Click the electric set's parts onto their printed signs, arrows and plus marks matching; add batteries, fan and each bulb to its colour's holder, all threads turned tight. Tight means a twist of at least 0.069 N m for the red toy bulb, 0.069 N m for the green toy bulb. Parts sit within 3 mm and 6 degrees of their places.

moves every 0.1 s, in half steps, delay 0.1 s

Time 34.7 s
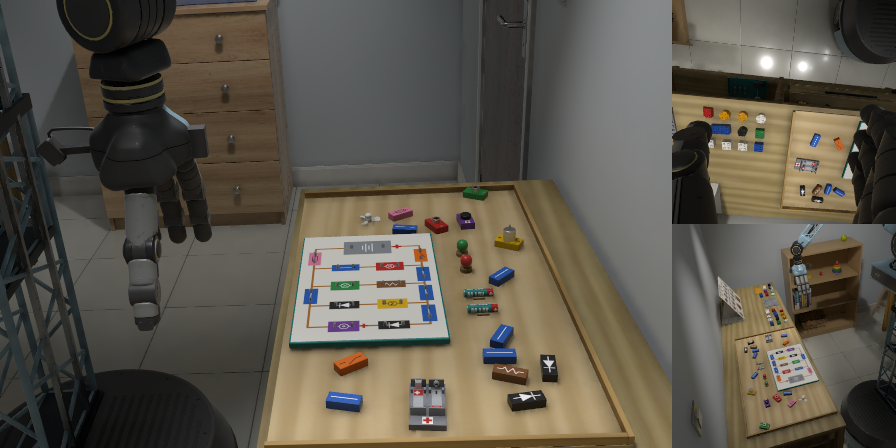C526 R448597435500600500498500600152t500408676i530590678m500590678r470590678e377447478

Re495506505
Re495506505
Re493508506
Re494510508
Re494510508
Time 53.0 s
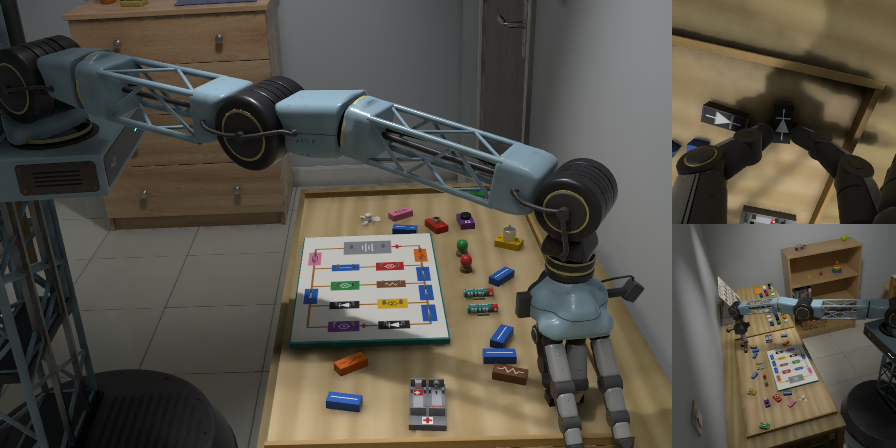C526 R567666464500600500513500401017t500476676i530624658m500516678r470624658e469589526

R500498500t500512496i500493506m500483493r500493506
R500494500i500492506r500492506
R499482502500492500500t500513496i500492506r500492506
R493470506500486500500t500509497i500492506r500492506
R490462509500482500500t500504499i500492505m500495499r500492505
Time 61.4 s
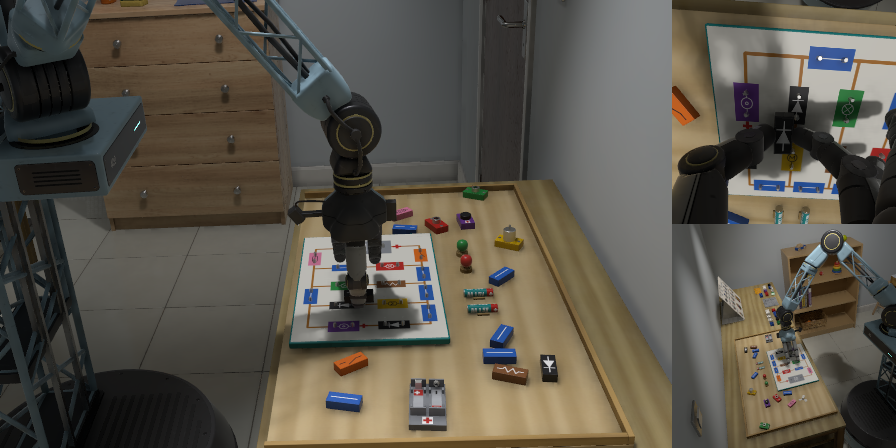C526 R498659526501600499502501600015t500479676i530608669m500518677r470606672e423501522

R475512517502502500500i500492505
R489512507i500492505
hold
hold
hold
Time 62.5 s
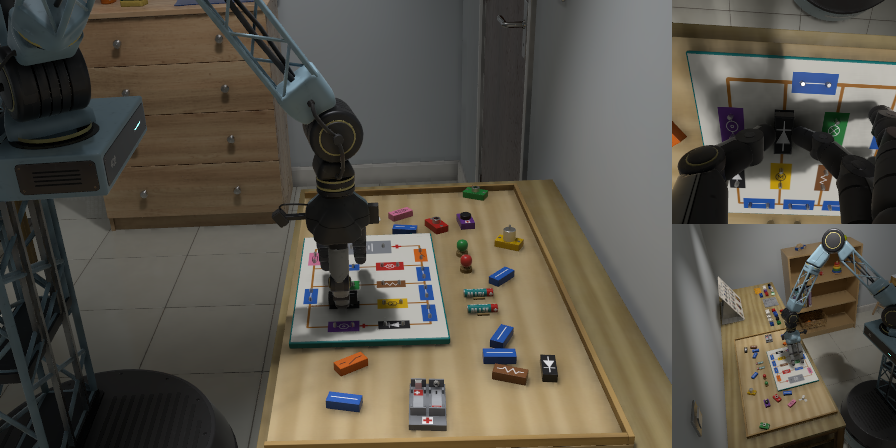C526 R494662528501600500503500600015t500479676i530598676m500518677r470608670e424501522

hold
hold
R498500500
hold
Rt500508497m500488495
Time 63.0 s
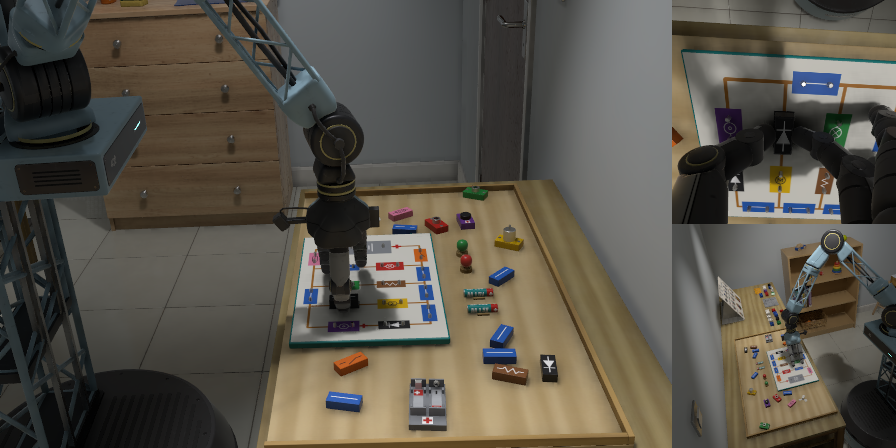C526 R494664528501600500503500600015t500479675i530598676m500518677r470608670e425502522

Rt500503499m500496499
R498498500t500499500m500501500
hold
Rt500499500
Rt500499500m500501500
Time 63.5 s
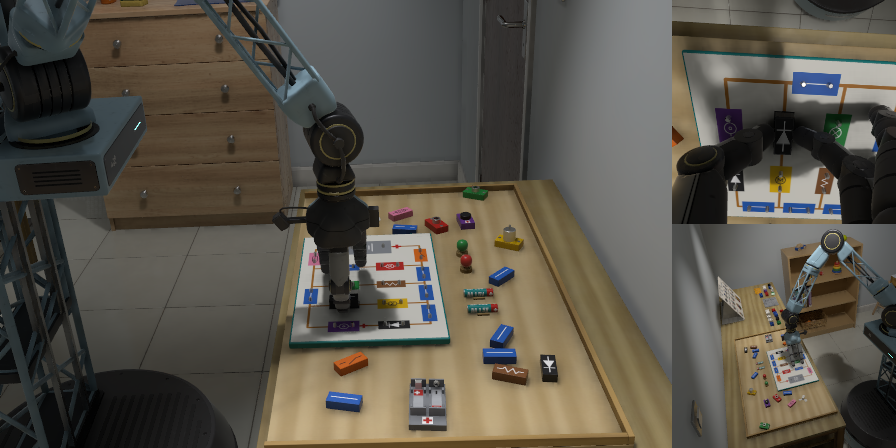C526 R494664528501600500502500600019t500478676i530598676m500520678r470608670e425502522

R502496500500502500500t500497500m500503500
R502484500502502501500t500493500i500509495m500507500r500505496
R500474502506500500500t500494500i500515491r500508494
R500476516508500500500t500496500i500515491r500513490
R501484529508500500500i500513491r500511491
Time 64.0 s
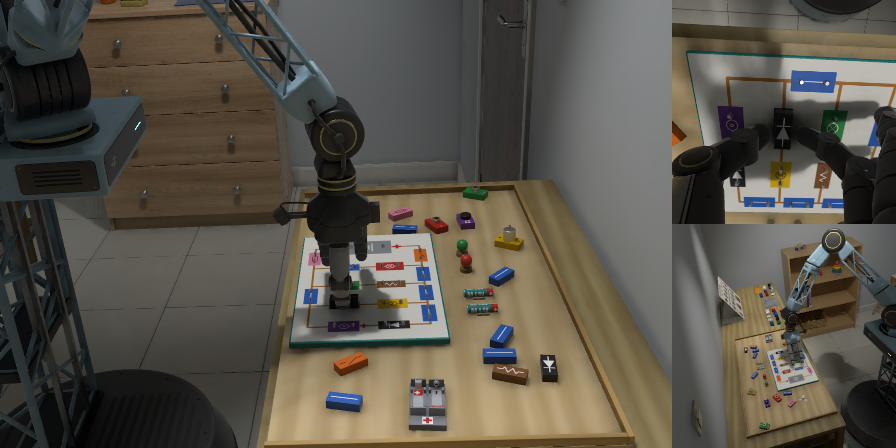C526 R494661528500600502503498600030t500472676i530606671m500525678r470612668e422501521

R504494534506500499500i500510492r500508493
R503504526504500499500i500507494
R500516516i500505496
R500524506r500502499
R500530502i500505496
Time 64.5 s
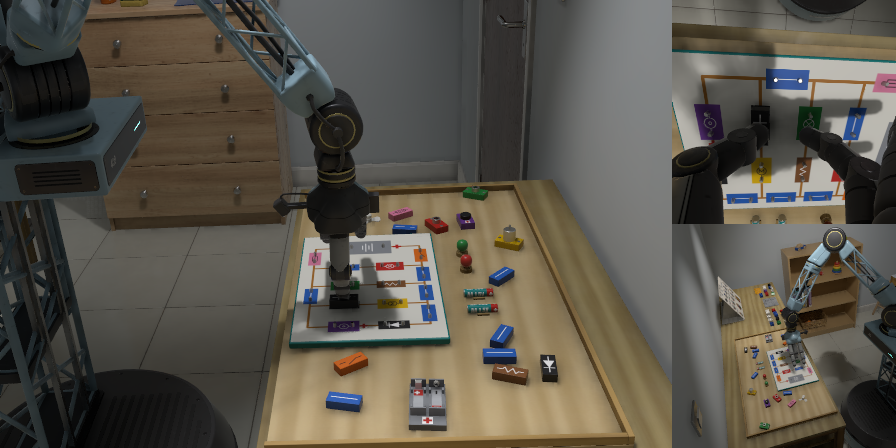C526 R495660535501600506503493600032t500471675i530618663m500527678r470624658e422501521

R500540502t500499501i500505496
R499538504t500498502
Rt500496504r500501499
R500534508i500502498
Rt500495505r500502498
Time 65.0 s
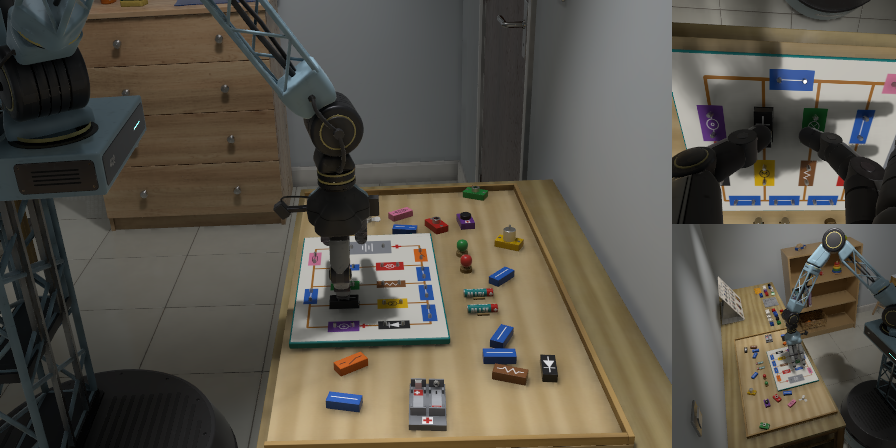C526 R495661534501600503504497600029t500474673i530623659m500527678r470623658e424500523

R500530506t500494505
R500510506t500493505i500503497
R499486504t500493505
R499474490508494500500
R500466469504490499500t500499501
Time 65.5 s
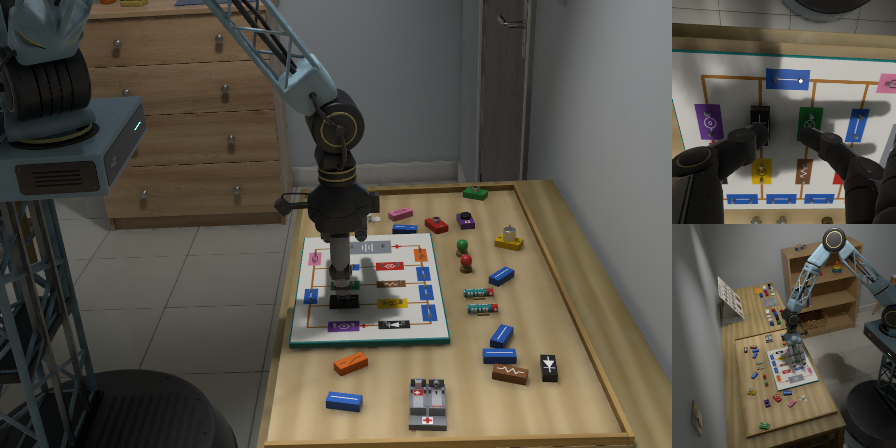C526 R495660535500600504503496600034t500469677i530622659m500527678r470623659e423500523

R501476438502480500500t500503498e462512456
R503488413500472500500e463526445
R504498394498464499500t500503498e467534442
R503500390496460499500e470534448
R504500392494460500500e473536451
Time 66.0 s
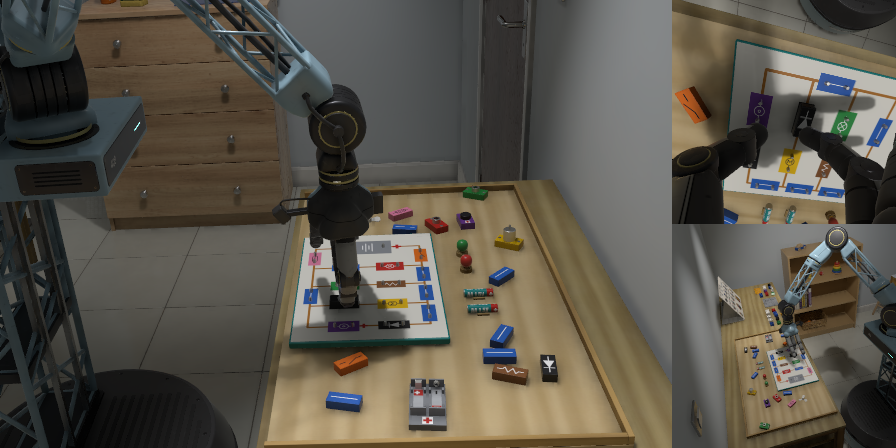C526 R496654514500600504478496597033t500470676i530622659m500527678r470623659e412506509

R503504396493462498500
R502514411495468497500
R502522427496476499500
R503530456498486499500
R500532484498492499500
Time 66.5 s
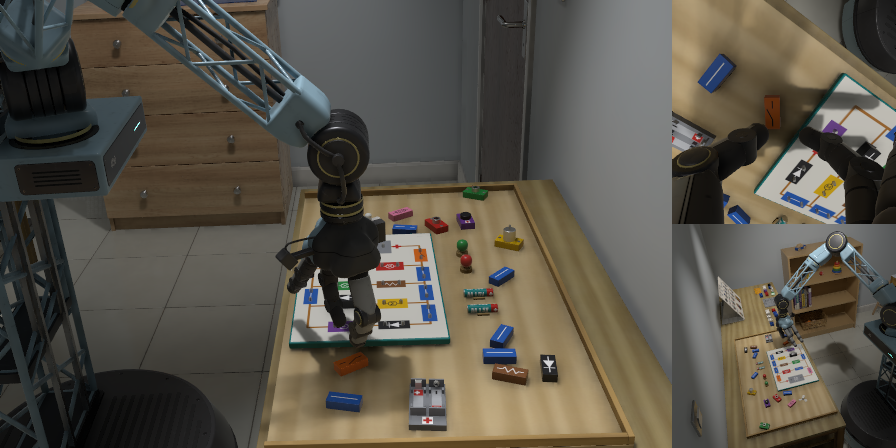C526 R497658490500600501451499587032t500471676i530622659m500527678r470623659e408515499

R499520496
R500508502
hold
hold
R498514500t500502500i500502498m500499500r500502498
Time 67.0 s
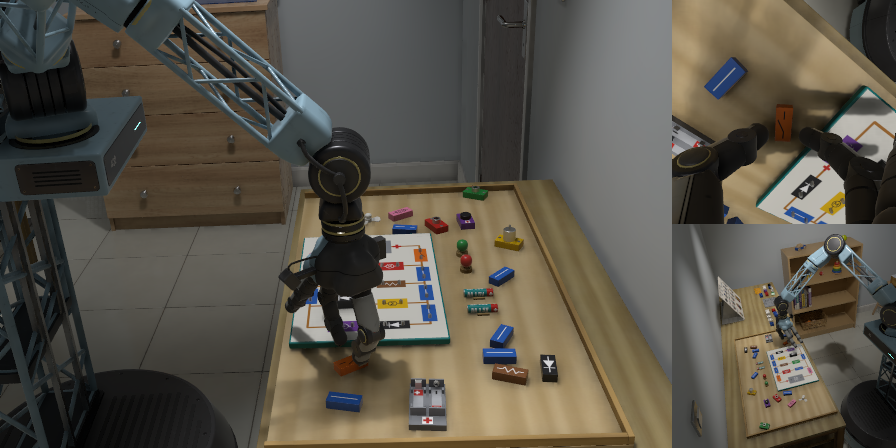C526 R497661489501600500449500586032t500471676i530622659m500527678r470623659e409517498

R498528500500502500500t500505500m500495500
R498532500t500505500
R500524500t500505500i500503497m500495500
R500514500t500505500m500495500
Rt500505500m500495500
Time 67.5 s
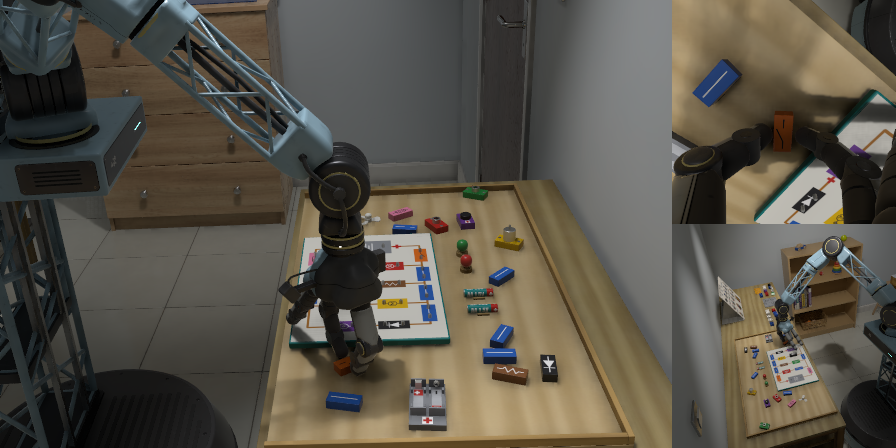C526 R496667489500600500450500586023t500476676i530621660m500522678r470622659e411520497

Rt500505500m500495500
Rt500502499m500497499
Rt500506497i500501499m500491496r500500499
Rt500510496i500497502m500484494r500496503
R500500502t500511495i500494505m500483493r500493506
R500494502t500511496i500493505r500494505
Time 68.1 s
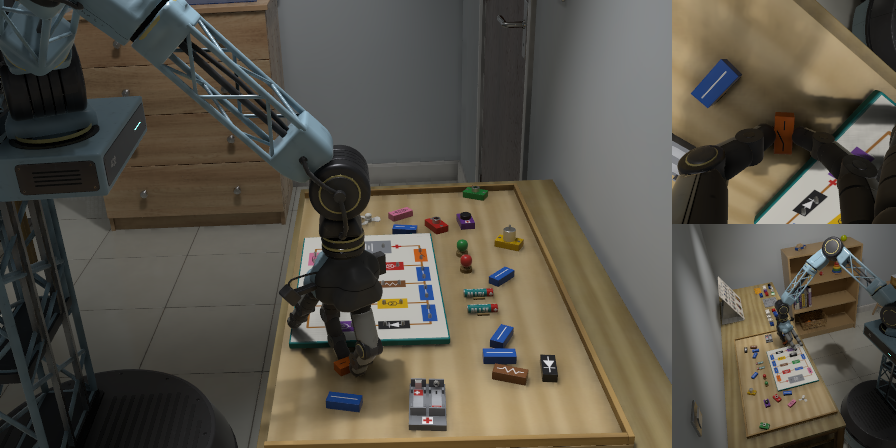C526 R496668489501600500449501586016t500479675i530616664m500518678r470616664e411520497

R501474506500496500500i500495503r500495503
R505454513500492500500i500496503r500496503
R519448543500484500500i500493504r500498502
R533456574500474500500e512478524
R544474598499466502500i500497502e529488524
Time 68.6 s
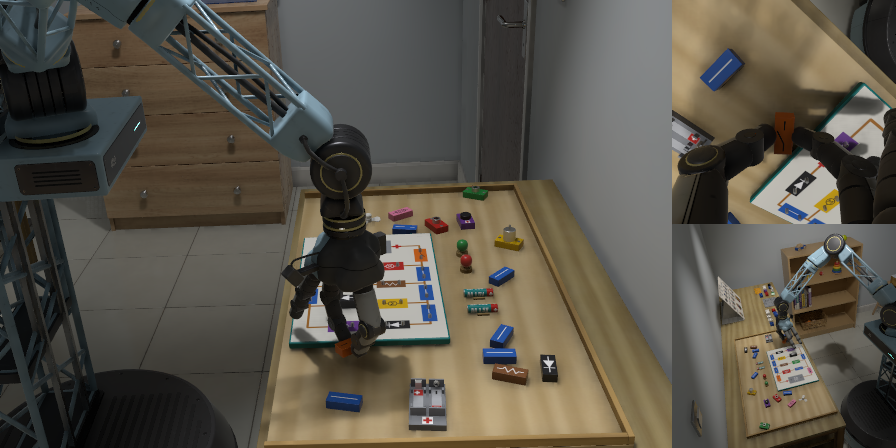C526 R498660493501600500444501583015t500479675i530609670m500518678r470608670e410515500

R545488604498462500500i500496502r500498501
R548498608500460500500r500496502
R548500609502458500500
R548500609502456500500i500497501r500495502
R548500608500454500500i500497501r500495503
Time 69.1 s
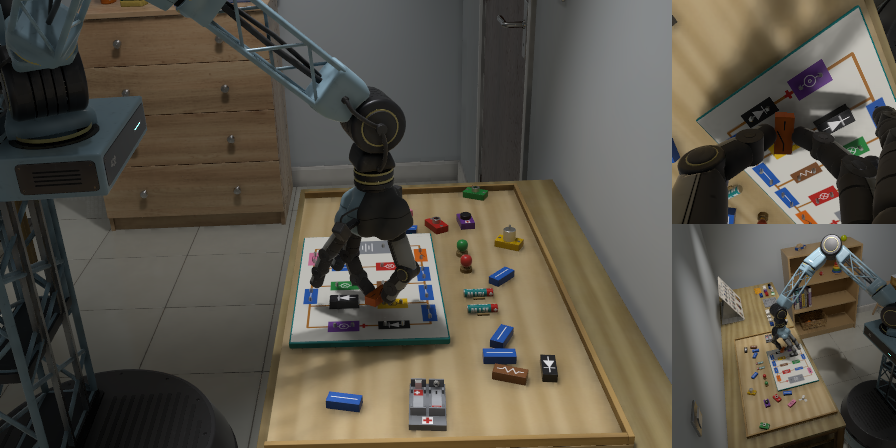C526 R510656521501600499419501558015t500479675i530601674m500518678r470604672e421514507

R548500608500456500500i500496502r500494503e556520525
R548500609502458500500i500496502r500495502e556524525
R548500608502462500500e557524529
R547500604500464500500r500497501e556522533
R540504593500470500500e552522532
